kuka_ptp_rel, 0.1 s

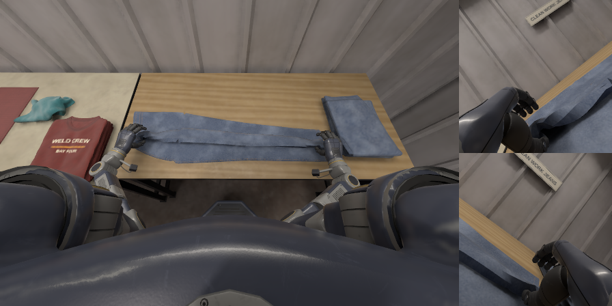R joints 94 2 -37 70 92 -56 -105, 450 -437 871, 68 -1 -73, 73 0 68, 53, tips 15 13 124, 21 81 125, 4 81 125, -13 81 122, -28 83 109. L joints 89 21 -52 55 108 -59 -108, 485 434 871, 66 -17 -73, -71 19 -68, 53, tips 15 -13 124, 21 -81 125, 4 -81 125, -13 -81 122, -28 -84 110. Torso joints 699. Base. Head 0 66. Camera 92 0 1537, 41 0 -91, 0 -100 0

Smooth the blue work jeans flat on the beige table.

R: PTP_REL {A1 1.22, A2 -1.32, A3 1.26, A4 2.41, A5 -2.54, A6 -2.15, A7 1.86}
R: GRIP(87.0)
R: SET_thumb({thumb_x 0.0, thumb_y -7.3, thumb_z -0.5})
R: SET_index({index_x 0.0, index_y 8.1, index_z -0.4})
R: SET_middle({middle_x 0.0, middle_y 8.0, middle_z 0.0})
R: SET_ring({ring_x 0.0, ring_y 6.5, ring_z 0.0})
R: SET_little({little_x -0.1, little_y 6.5, little_z -3.3})
L: PTP_REL {A1 2.35, A2 -1.50, A3 0.66, A4 2.78, A5 -3.23, A6 -1.42, A7 2.13}
L: GRIP(86.3)
L: SET_thumb({thumb_x 0.0, thumb_y 6.4, thumb_z 0.0})
L: SET_index({index_x 0.0, index_y -8.0, index_z -0.5})
L: SET_middle({middle_x 0.0, middle_y -8.0, middle_z 0.0})
L: SET_ring({ring_x 0.0, ring_y -8.5, ring_z 0.1})
L: SET_little({little_x 0.0, little_y -6.6, little_z -3.1})
